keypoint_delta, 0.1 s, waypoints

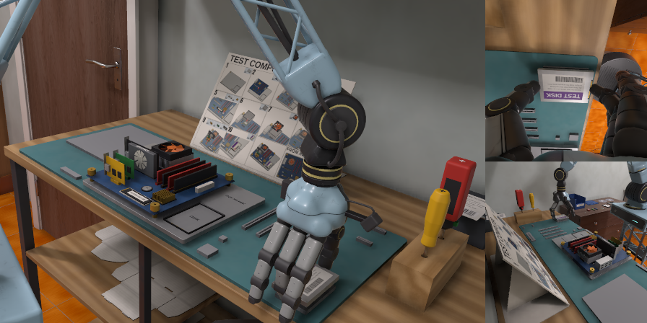R 142 468 646, 1 100 0, -65 0 -76, 94, tips 0 -61 176, 30 98 175, 0 56 178, -30 95 176. Base. Camera 514, 3 39 92, 100 -8 0

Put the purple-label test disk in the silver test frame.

R481490519489500491507500513t500523499i500500500m500467495r500501500 B500500500
